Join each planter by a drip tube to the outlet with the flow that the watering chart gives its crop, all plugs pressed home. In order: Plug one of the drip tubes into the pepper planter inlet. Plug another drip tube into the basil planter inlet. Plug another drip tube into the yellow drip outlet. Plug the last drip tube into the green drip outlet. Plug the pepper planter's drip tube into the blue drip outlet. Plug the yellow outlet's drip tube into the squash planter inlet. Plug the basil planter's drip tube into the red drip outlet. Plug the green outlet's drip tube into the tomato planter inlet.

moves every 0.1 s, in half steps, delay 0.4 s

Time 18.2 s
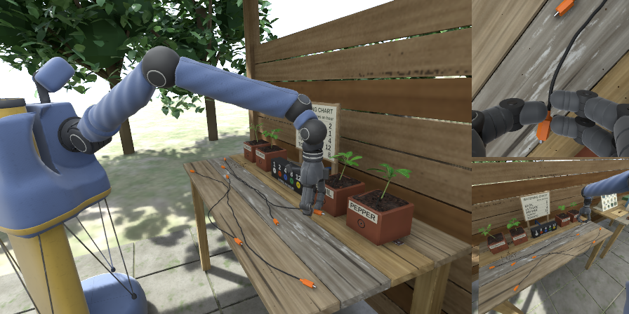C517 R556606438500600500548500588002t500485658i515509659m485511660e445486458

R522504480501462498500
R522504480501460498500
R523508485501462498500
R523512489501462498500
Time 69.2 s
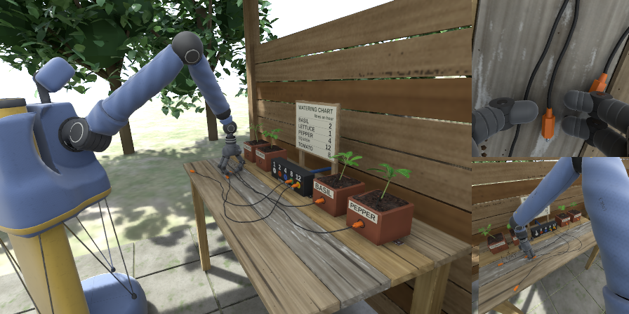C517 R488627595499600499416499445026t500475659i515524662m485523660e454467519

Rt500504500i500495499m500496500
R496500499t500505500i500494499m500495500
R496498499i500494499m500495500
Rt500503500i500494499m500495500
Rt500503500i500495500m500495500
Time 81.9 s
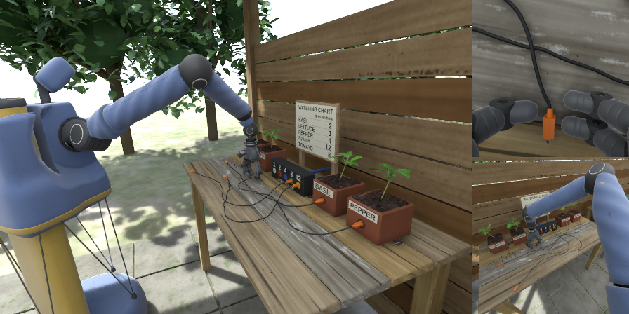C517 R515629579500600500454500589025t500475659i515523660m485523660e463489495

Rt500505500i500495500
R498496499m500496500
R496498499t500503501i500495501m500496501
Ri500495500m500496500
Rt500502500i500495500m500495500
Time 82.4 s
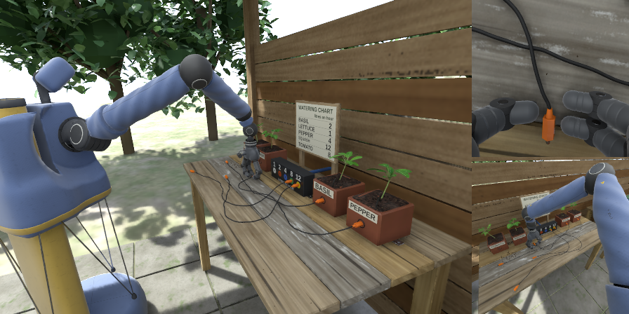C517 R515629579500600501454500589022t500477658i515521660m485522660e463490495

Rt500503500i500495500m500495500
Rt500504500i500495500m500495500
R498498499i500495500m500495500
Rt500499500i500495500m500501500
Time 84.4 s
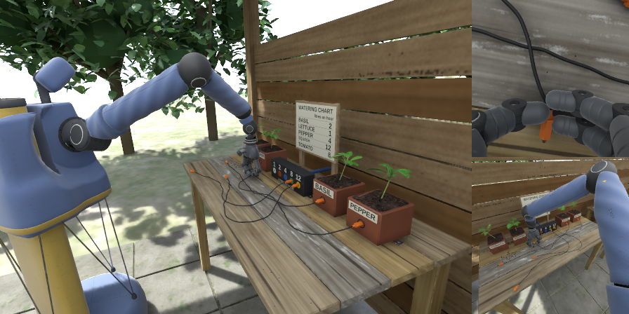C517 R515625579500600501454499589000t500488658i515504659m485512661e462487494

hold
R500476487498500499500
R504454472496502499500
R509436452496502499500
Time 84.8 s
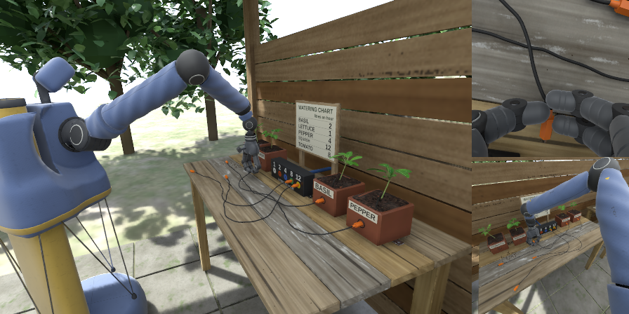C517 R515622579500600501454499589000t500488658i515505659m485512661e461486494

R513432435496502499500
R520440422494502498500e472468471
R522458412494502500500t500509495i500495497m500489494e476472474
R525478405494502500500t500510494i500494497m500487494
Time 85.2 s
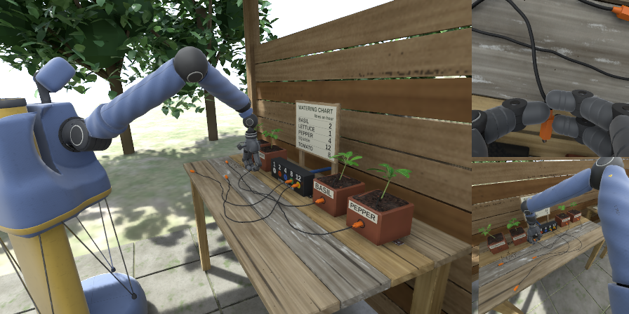C517 R516614573500600499455501589000t500488658i515505659m485512661e458482491

R528492402494502498500m500488494
R535510411492502497500
R544522422
R551540448494500500500t500511494i500494496m500488493
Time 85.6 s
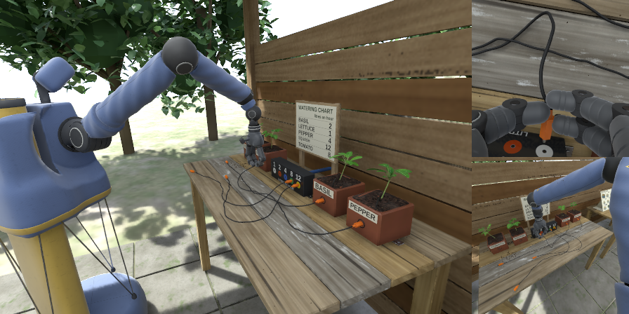C517 R521605555501600496456504590000t500488658i515505659m485512661e451475483

R551548476494500498500t500512492i500492495m500486492
R539542497t500511493i500494496m500488493
R526528505t500512493i500492496m500486493
R511512504t500514492i500491495m500485492
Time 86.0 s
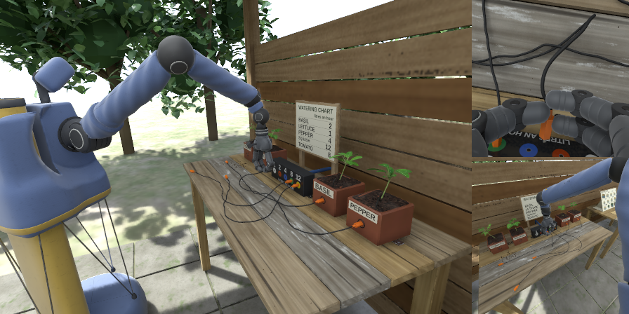C517 R530610540501600493456507590000t500488658i515504659m485512661e452478480

Rt500511493i500494496m500487493
Rt500508496i500496498m500490495
hold
hold
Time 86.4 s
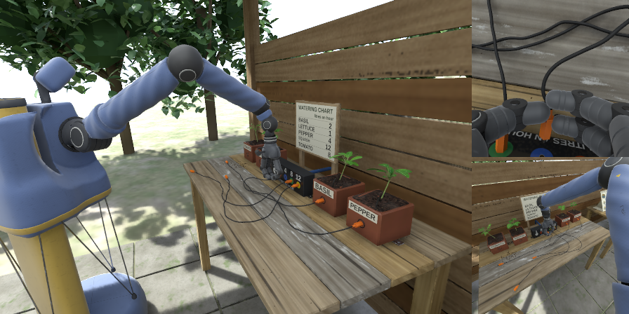C517 R537618539502600491457509590000t500488658i515504659m485512662e456483484

hold
hold
hold
hold
R511500506501502498500
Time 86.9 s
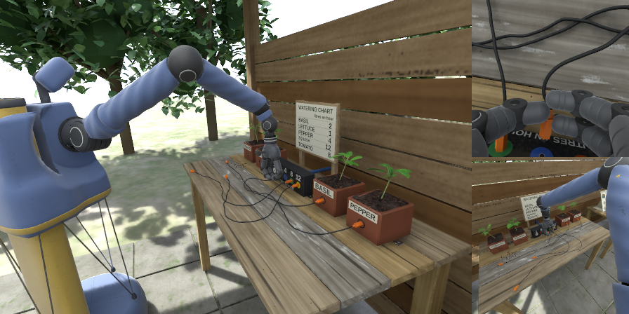C517 R537618540503600491457509590000t500488659i515504659m485512662e456483484

R521504512502502494500
R524504511
R519500507
R513496505
R509496503
R508496503
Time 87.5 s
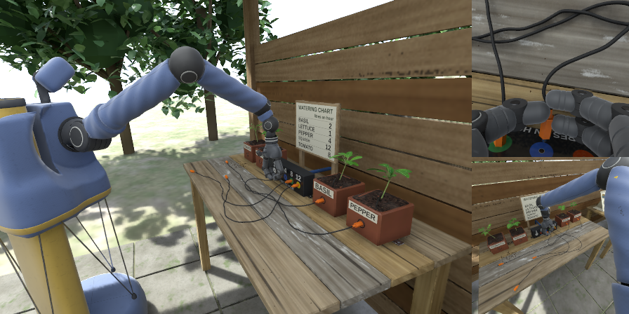C517 R540619541504600491458510590000t500488659i515504659m485512662e458485486

R509494503t500509495i500495497m500489494
R512496507t500510494i500494496m500488494
R514496507t500512492i500492495m500486492
R514496507t500513491i500491494m500485491
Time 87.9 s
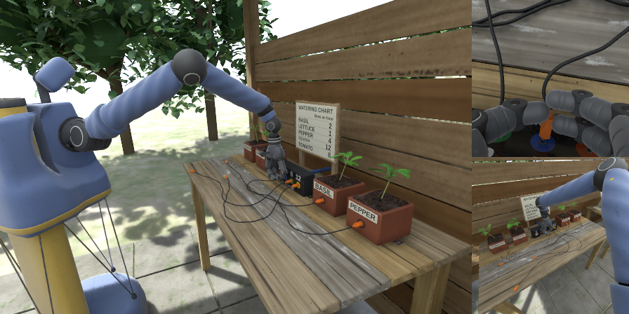C517 R543619542504600491458510590000t500488659i515504659m485512662e459486488

R514496507t500515491i500490494m500484491
Rt500516489i500489493m500483490
hold
hold
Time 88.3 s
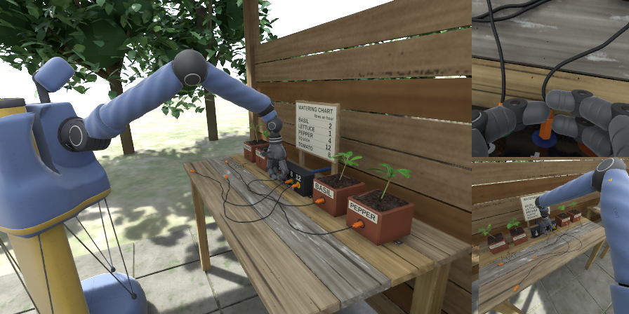C517 R545619543505600491458510590000t500488659i515504659m485512662e460487490

R505496504t500514491i500492494m500485491
R500496500t500503496i500503498m500496495e502502505
R498496499t500491501i500515500m500507498e502500507
Rt500487501i500519502m500511499
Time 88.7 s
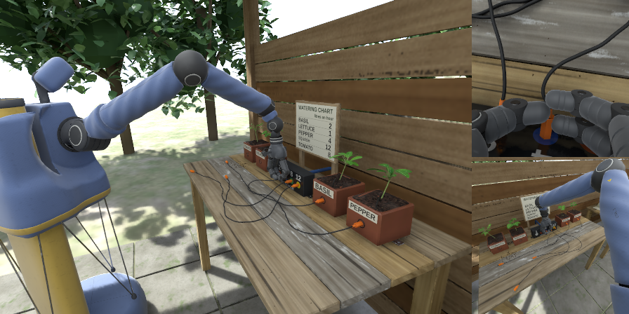C517 R545619543505600491458510590000t500488659i515504659m485512662e460487490

Rt500486502i500517502m500512500
R496492499t500489501i500508501m500507501
R491480497t500497500
R485466494t500501500
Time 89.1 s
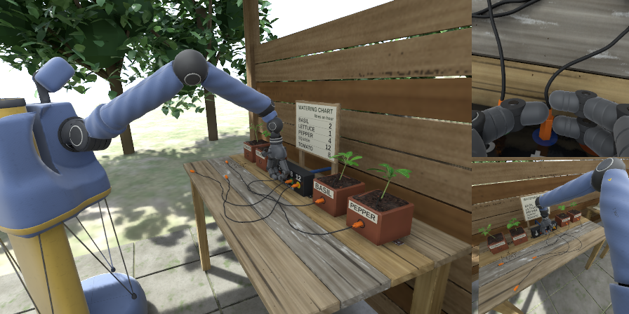C517 R545619543505600492458510590012t500482658i515515659m485517659e459486490

R474452490
R462448488t500502500
R449454483502492501500
R438468483501482503500
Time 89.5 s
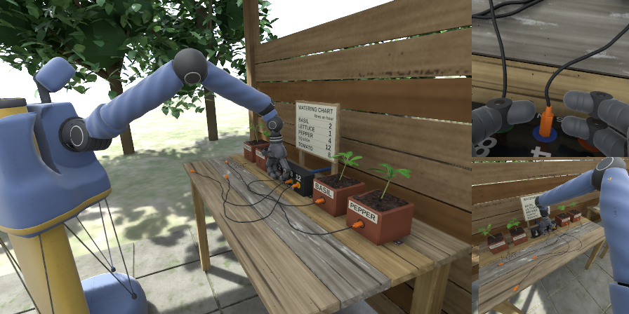C517 R545617543505600492458510590028t500473659i515523660m485524660e459485489

R433480492501472503500
R433488509501464503500
R433494524501462503500e484480492
R436494534501462503500e489482502
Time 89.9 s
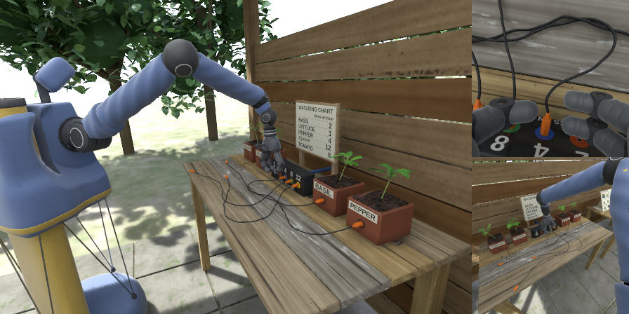C517 R535608539505600493452509587026t500475659i515523660m485524660e451477480

R442494541503462503500e493488506
R444496543503462503500
R445496544503464503500
R445496544501464503500
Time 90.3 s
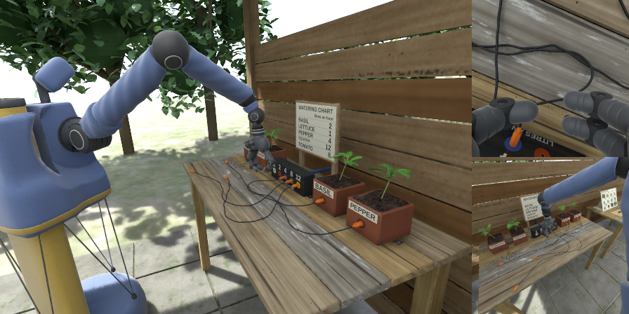C517 R522607544506600495431508572026t500475659i515523660m485524660e446471477

R447498546501462503500
R447498546503462503500
R444496548502462505500
R445496544500464504500
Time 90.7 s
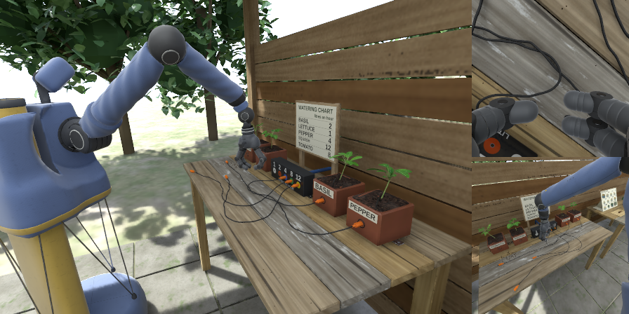C517 R512606552505600497416506554026t500475659i515523660m485524660e444468478

R447498546501464503500e506492525
R447502545501462503500
R445506544501462503500
R447512545500462504500
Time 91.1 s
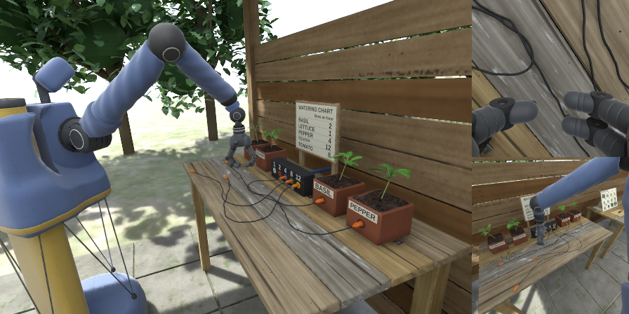C517 R501607562504600499404504529026t500475659i515523660m485524660e444466481

R447516545500464504500
R450520543501464503500
R455520537501468503500
R464518527501476503500
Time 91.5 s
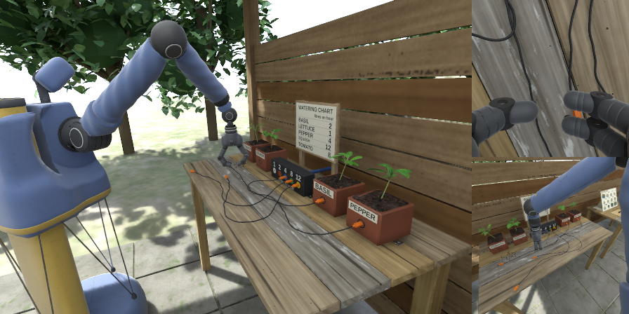C517 R490608572502600499400502502026t500475659i515523660m485524660e444463487

R479510516501488503500
R492502505502496501500
hold
hold
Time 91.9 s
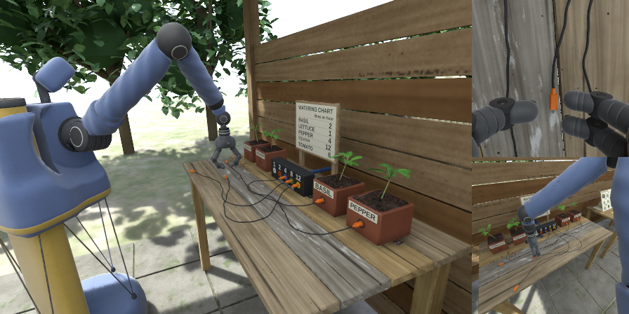C517 R480613581500600499403500476026t500475659i515523660m485524660e448464495

hold
hold
R500514494e509510505
R502532488
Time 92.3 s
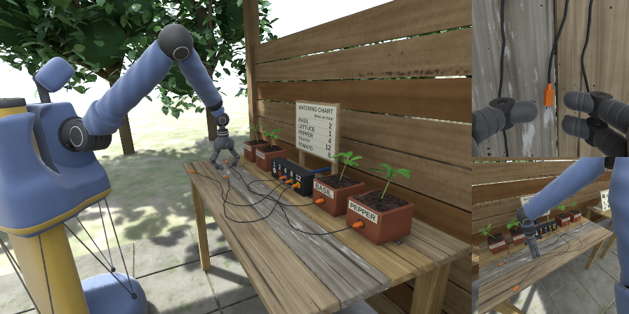C517 R479614582500600500403500474026t500475659i515523660m485524660e448465495

R504546484
R505548487
R501542492
R499536497
R496524499
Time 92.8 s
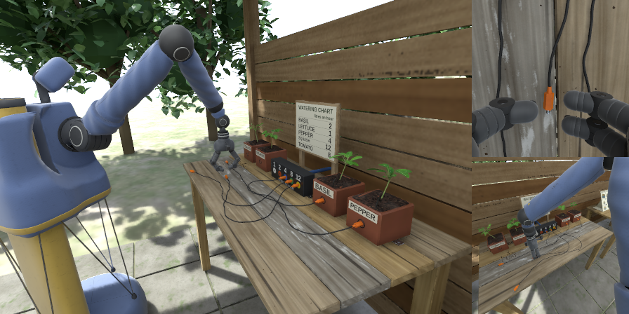C517 R480619580500600500403500474026t500475659i515523660m485524660e450467496

R498514499
R496504499
hold
hold
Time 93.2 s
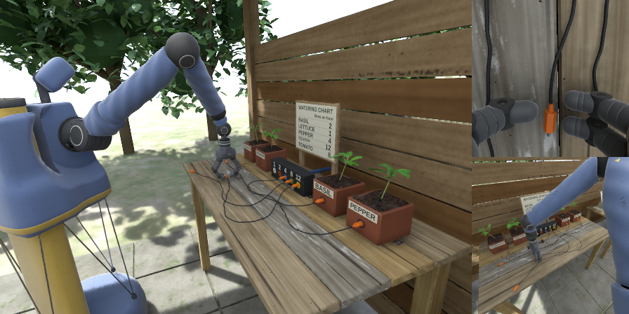C517 R481628579499600500403499474026t500475659i515523660m485524660e454473497

R497496497
R496494494t500499500
R495496496
R496500499
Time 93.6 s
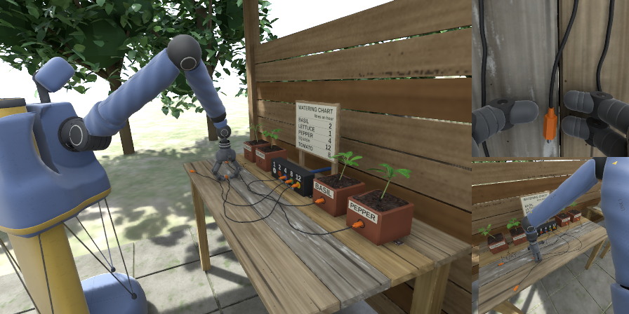C517 R481629579500600500403500474025t500476659i515523660m485523660e454473497

hold
hold
Rt500504500i500496500m500496500
R498498499t500505500i500495500m500495500
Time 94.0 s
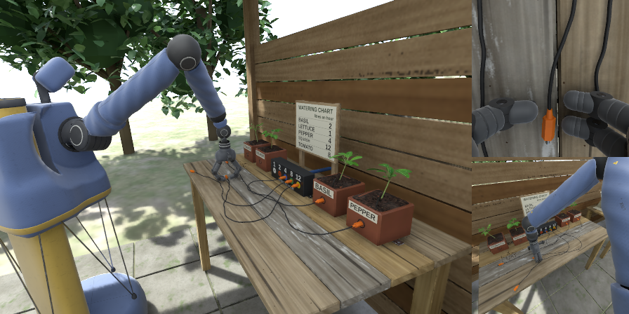C517 R480629578500600500403500474026t500475659i515523660m485524660e454473496

Ri500495500m500495500
Rt500503500i500495500m500495500
R496498499t500503500i500495500m500495500
Ri500495500m500495500
Rt500503500i500495500m500495500
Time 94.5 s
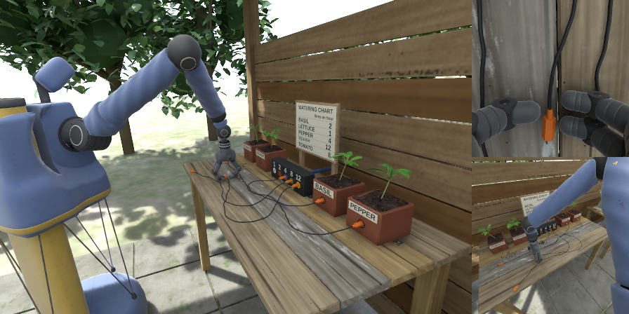C517 R480629578500600500403500474019t500479658i515520660m485520660e454473496

Rt500503500i500495500m500495500
Rt500504500i500495500m500495500
Rt500504500i500495500m500495500
Rt500502499i500499499m500498499
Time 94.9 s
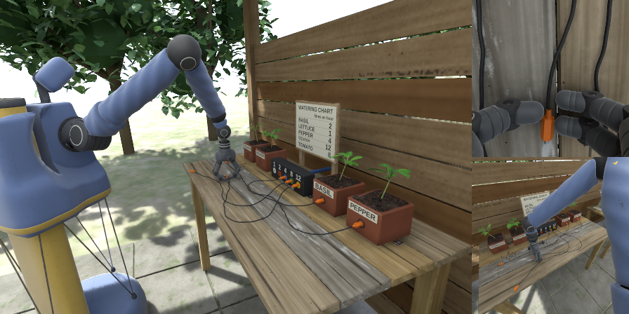C517 R480629578500600500403500474009t500482658i515513660m485514660e454473496

Rt500503499i500498499m500497499
Rm500496498
Rt500503499
hold
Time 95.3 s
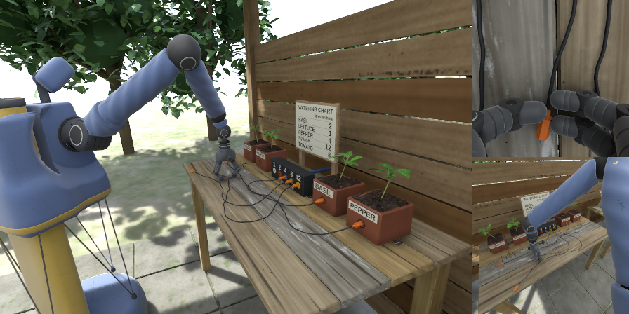C517 R480629578500600500403500474003t500485659i515508660m485511661e454473496

hold
R498492499
R498486499
R498480499
R496474499
R498466499
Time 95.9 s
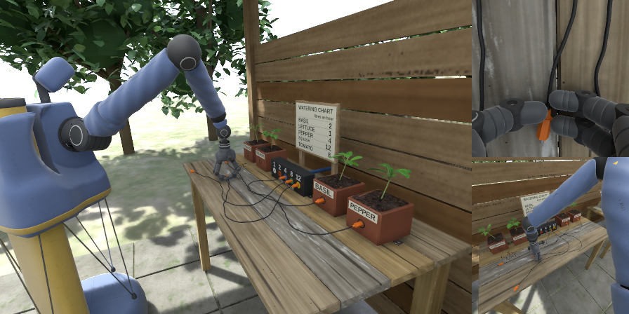C517 R480629578500600500403500474002t500485658i515508659m485511660e454473496

R497464501
R497474501
Re498496506
hold
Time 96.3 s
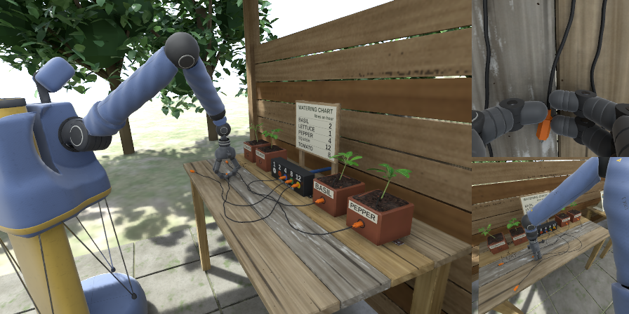C517 R480625578500600500403500474002t500485658i515508659m485511660e453471495

hold
hold
R504482506500508500500
R510466512500518500500
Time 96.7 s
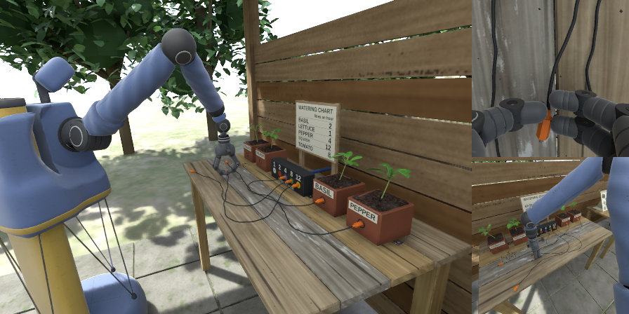C517 R480621578500600500403500474002t500485658i515508659m485511660e450468495

R515458518500528500500
R513462517498534499500
R516464519498536499500
R516466521500536500500
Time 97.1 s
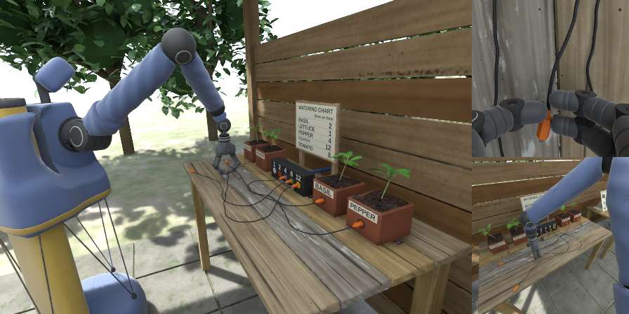C517 R482618580500600500402500480002t500485658i515508659m485511660e450467495

R519466524500536500500
R521470525500536500500
R523474525498536499500
R524480528498536499500
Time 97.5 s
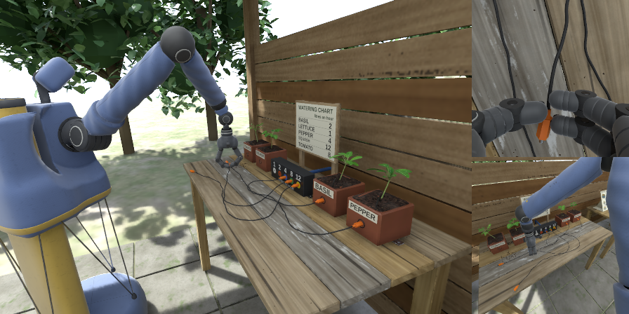C517 R485611584500600500400500505002t500485658i515508659m485511660e450466496

R525484531500536500500
R525488531500536500500
R528492529501536498500
R528498529501536498500
